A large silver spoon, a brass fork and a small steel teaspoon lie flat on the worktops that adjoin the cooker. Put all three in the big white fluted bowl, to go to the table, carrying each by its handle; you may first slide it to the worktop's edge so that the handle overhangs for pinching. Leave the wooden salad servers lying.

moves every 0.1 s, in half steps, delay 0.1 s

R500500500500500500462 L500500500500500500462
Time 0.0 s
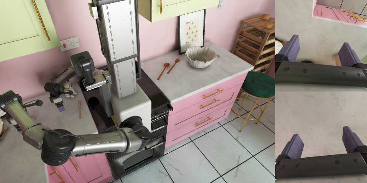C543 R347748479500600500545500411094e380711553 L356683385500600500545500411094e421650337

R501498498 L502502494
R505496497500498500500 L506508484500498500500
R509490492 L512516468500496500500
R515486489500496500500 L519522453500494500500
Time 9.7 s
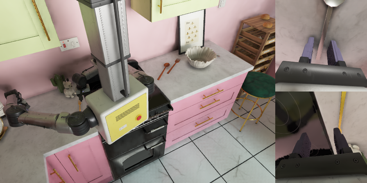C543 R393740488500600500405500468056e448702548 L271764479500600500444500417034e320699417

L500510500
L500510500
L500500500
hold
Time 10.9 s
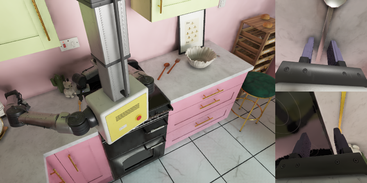C543 R393740488500600500405500468056e448702548 L271765479500600500444500417034e320699417

hold
hold
hold
hold
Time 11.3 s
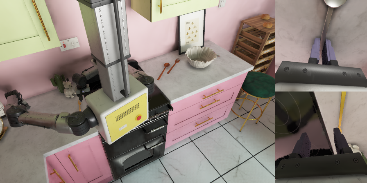C543 R393740488500600500405500468056e448702548 L271765479500600500444500417010e320699417

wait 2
L500492500
L500484500
R494504498 L498470499
R488512492500502500500 L498460499
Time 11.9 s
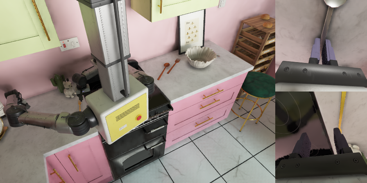C543 R393740488500600500405500468056e448702548 L271762479500600500444500417010e320698416

R476524482500504500500 L498458499
R464536471500504500500 L500464500
R455552463500504500500 L500478500
R452562464500506500500 L500490500
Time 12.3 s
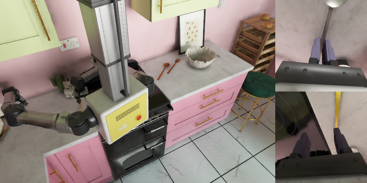C543 R386748483500600500404500470056e442707542 L270754479500600500444500417010e320694415

R461562469500506500500 L500496500
R474554478
R488542489
R496530499
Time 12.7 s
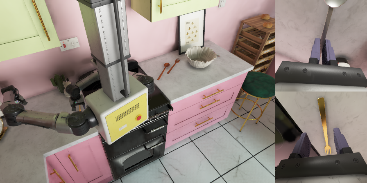C543 R380759478500600500404500473056e437713536 L270754479500600500444500417010e320694415

R500514500
hold
hold
R496506499502502501478
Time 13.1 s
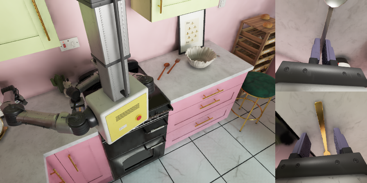C543 R379761478500600500404500473056e437714536 L270754479500600500444500417010e320694415

R493512499502504501500
R493516499
R494516500500502500500 L500500500
R497514500
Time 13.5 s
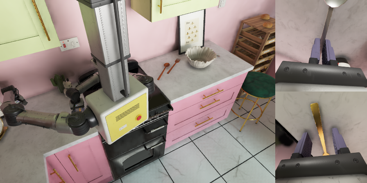C543 R378764478500600500403500475041e436716535 L270754479500600500444500417010e320694415

R500508500
R500506500
R500506500500500500466 L500500500
hold
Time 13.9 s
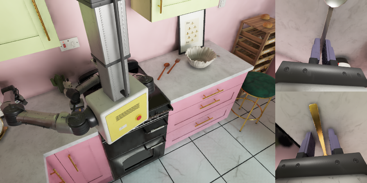C543 R378765478500600500403500475026e436716535 L270754479500600500444500417010e320694415

hold
hold
hold
hold
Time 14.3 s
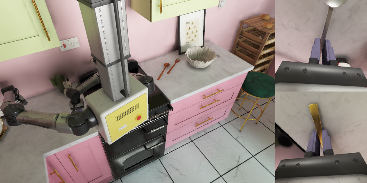C543 R378765478500600500403500475009e436716535 L270754479500600500444500417010e320694415

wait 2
R500498500
R500488500
R500470500 L505496497
R499454502500498500500e498466506 L511492496
R498446499500494500500 L526486491
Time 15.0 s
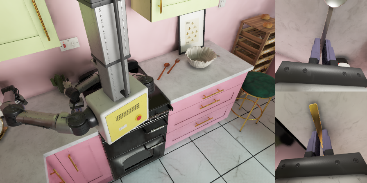C543 R378759478500600500403500475010e436713535 L272753478500600500444500417010e320693413

R497442497500488500500 L546478484
R498448493500484500500 L565466477
R498456493500482500500 L580460472500500497500
R497462495500480500500 L589456471
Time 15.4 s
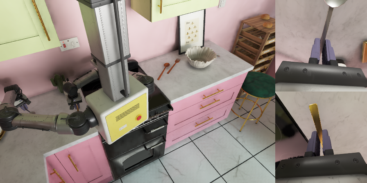C543 R378748477500600500407500465010e435706535 L284746474500600500444500417010e319689401

R495464493500480500500 L592454471e506476436
R495464493500480500500 L592452471e507476443
R497464492500480500500 L593452470e509482444
R497464492500480500500 L593452470e509486450
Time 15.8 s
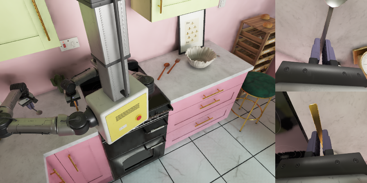C543 R377739475500600500414500449010e433702534 L306735467500600500444500417010e320685388

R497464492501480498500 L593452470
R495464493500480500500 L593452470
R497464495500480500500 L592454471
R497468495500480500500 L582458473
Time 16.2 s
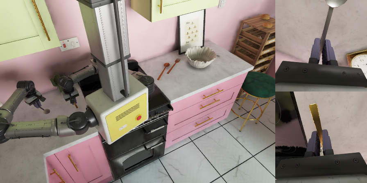C543 R376732473500600500422500437010e432697533 L326726460500600500444500417010e322683379

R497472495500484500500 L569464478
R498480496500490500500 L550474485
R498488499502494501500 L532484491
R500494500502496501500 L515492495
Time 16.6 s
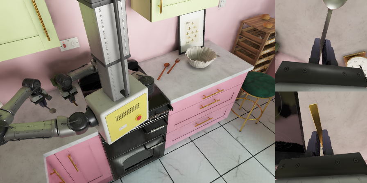C543 R376728473499600500427500431010e431695531 L335721457500600500444500417000e323681376

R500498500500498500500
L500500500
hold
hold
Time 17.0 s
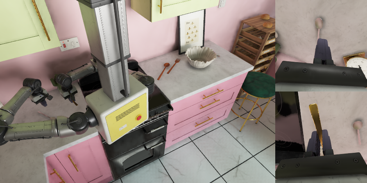C543 R376728473500600500428500431010e431695531 L335721457501600500444500417000e323681376

L500500500
L499502502500500500540
L492508503500500500540
L484518510500498500540
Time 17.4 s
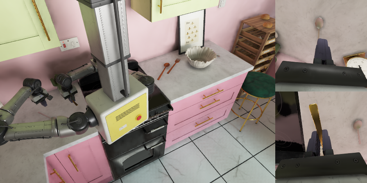C543 R376728473500600500428500431010e431695531 L334722457501600500444500417000e323682376

L471534518500496500540
L459548525500494500540
L450560530500494500540
L444568534502494501535
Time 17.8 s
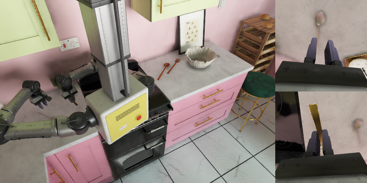C543 R376728473500600500428500431010e431695531 L327731462501600500448500415031e322684381

L444574534500492503500
L447578533500492503500e491514540
L455580530500494500500
L462576525500494500500
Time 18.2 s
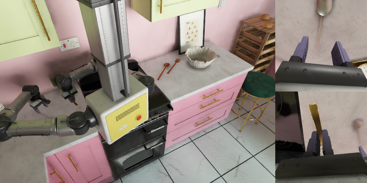C543 R376728473500600500428500431010e431695531 L316747469500600500452500412057e320688389

L473568516502496501500
L484558510502498501500
L492542503
L496524502
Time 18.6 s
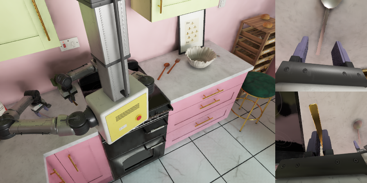C543 R376728473500600500428500431010e431695531 L311760472500600500454500411057e319693393

L499510502
hold
hold
L500500500500500500477
L500506500
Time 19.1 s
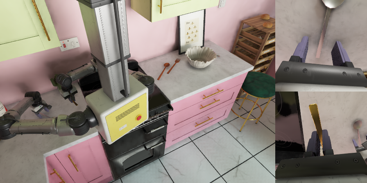C543 R376728473500600500428500431010e431695531 L311761472500600500454500411056e319693393

L500512500
L500516500
L500516500
L500514500
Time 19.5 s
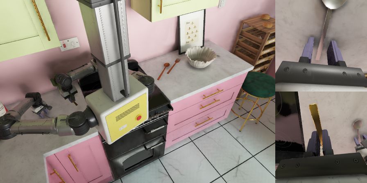C543 R376728473500600500428500431010e431695531 L311764472500600500454500411034e319694394

L500508500
L500504500
L500504500500500500466
hold
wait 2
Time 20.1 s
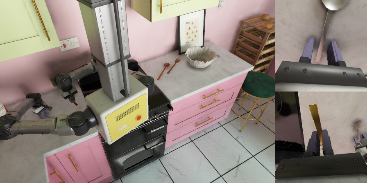C543 R376728473500600500428500431010e431695531 L311765472500600500454500411034e319695394

hold
hold
hold
hold
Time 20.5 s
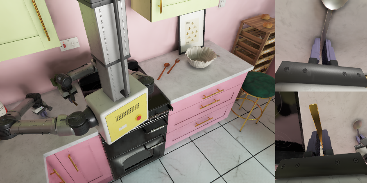C543 R375728473500600500428500431010e431695531 L311765472500600500454500411010e319695394

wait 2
L502496501
L502488501
R500500500500498500500 L504468498
R500498500500496500500 L507448492
R502498501500494500500 L517430486e504470477
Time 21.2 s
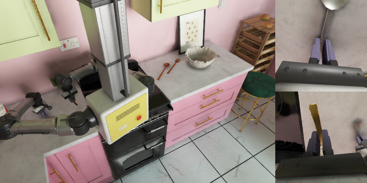C543 R376728473500600500428500430010e431695531 L312760472500600500454500411010e319693392

R502500504500490500500 L531422479e506468466
R503500505500484500500 L548420473e507472464
R503500505500482500500 L558422463e510478455
R503500505500480500500 L564422460498498499500e510482458
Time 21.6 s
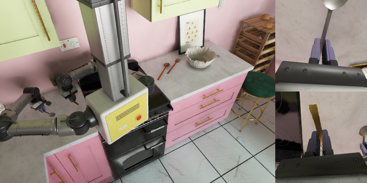C543 R376728474500600500436500423010e432695532 L321742466500600500454500411010e321687384

R503500505500478500500 L564426460e510484461
R503500505500480500500 L557432465e510480467
R503500505501484498500 L550444470
R502500504501490498500 L535458478
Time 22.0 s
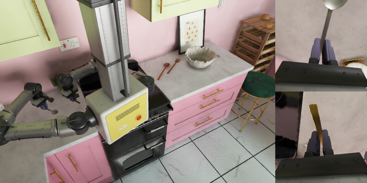C543 R377728475500600500448500415010e432695533 L333727458500600500455500411010e323683377

R500500503500494500500 L523472486
L511488494
hold
L500500500
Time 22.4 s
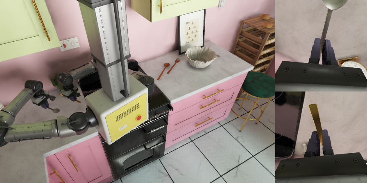C543 R377728475500600500450500413010e433695533 L337724456500600500455500411010e323683375

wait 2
B500497497
B499493493
B497488487
B496483482
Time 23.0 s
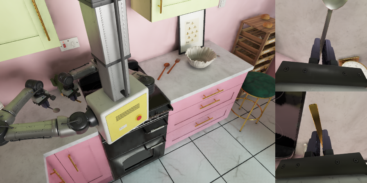C543 R380728478500600500448500414010e437695535 L339724459500600500453500412010e325682379

B496477476
B496471471
B495466466
B495462462
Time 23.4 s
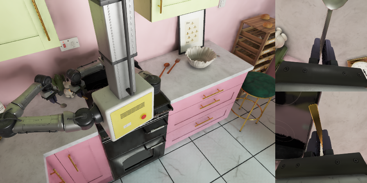C543 R392728489500600500442500418010e456695543 L350724473500600500447500415010e331682397

R504500498500498500500 B495457458
B496451454
B498446450
B500442446
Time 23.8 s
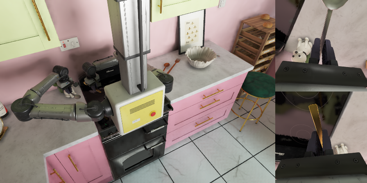C543 R417728507500600500433500426010e489695554 L373724497500600500436500423010e346682426

B502438443
B505435441
B508432439
B512430437
